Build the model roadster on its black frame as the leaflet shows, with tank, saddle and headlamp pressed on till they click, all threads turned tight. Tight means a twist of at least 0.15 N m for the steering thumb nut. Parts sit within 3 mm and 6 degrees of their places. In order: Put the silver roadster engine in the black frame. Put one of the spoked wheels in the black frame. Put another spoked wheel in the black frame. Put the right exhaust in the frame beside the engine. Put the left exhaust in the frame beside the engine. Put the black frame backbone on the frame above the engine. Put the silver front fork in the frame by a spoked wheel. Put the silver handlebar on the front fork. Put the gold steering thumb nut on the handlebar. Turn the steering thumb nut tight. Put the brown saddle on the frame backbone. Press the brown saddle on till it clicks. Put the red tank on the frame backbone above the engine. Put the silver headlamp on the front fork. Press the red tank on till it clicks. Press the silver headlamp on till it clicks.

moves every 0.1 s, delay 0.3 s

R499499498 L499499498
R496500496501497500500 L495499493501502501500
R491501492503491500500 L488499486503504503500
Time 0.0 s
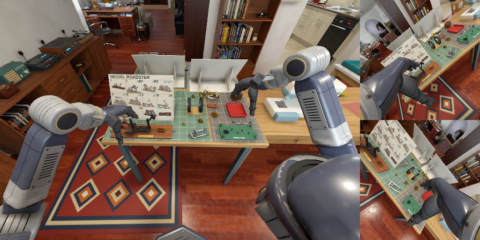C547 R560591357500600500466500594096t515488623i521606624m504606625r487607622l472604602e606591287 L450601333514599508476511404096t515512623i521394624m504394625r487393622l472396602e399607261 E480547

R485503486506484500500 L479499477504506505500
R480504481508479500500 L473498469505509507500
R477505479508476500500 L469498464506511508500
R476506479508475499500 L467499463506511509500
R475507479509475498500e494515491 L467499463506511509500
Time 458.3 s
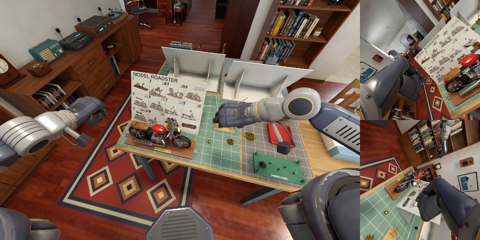C552 R535606324491591541400491497000t521544580i517548625m506543574r490540567l478539560e621565258 L426604335502591542467540415000t521456582i517451625m506457575r490460567l478461560e367563230 E495552

Lt497546515i505466495m499447528r498439541l493439538
Lt499529501m500461509r499448517l494437515
Lm500482500r500473501l498463497
Lr500487498l500486493
hold
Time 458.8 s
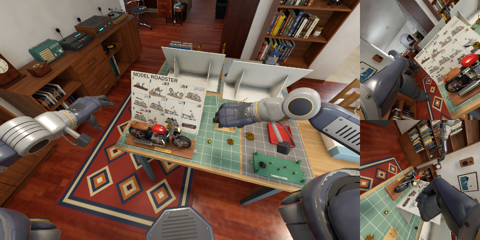C552 R535606324491591541400491497000t521544580i517548625m506543574r490540567l478539560e621565258 L426604335502591542467540415094t516508624i521397625m504402626r488406624l472410609e367563230 E495552

hold
hold
Rt500501503i500504501m500500501
Rt499497520i499519504m499501513r500499506l500499502
Rt496479540i500534504m498513534r499503528l501497516
Rt495455539i502543500m498544546r497532551l499513540
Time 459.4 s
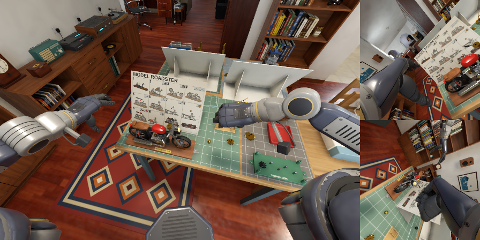C552 R535606324491591541400491497000t521544581i517549625m506543575r490540567l478539560e621565258 L426604335502591542467540415096t516512623i521396625m504394625r488393622l473399604e367563230 E495552

Rt496451523i505538496m499554535r495560547l495547545
Rt498463505i504525496m500548516r497557525l494562526
Rt499482498m500525502r501533505l496552502
Rm500511500r502516498l499523494
hold
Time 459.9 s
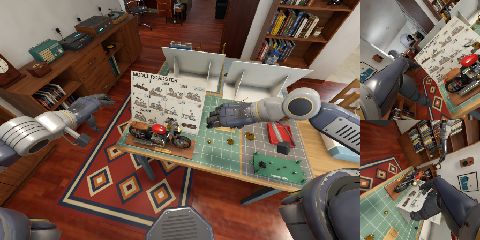C552 R535606324491591541400491497089t516495625i520602625m504595625r486591623l474578609e621565258 L426604335502591542467540415096t516512623i521396625m504394625r488393622l473399604e367563230 E495552

Rl500504498
Ri500502499l500502499
Rl500502499
hold
hold
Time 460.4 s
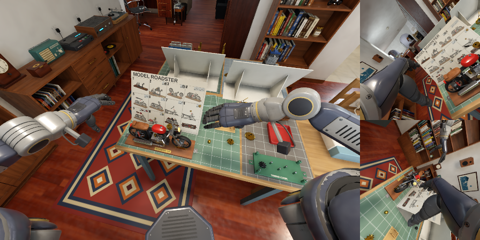C552 R535606324491591541400491497096t515488623i521603625m504606625r488606621l472604602e621565258 L426604335502591542467540415096t516512623i521396625m504394625r488393622l473399604e367563230 E495552

hold
hold
hold
hold
hold
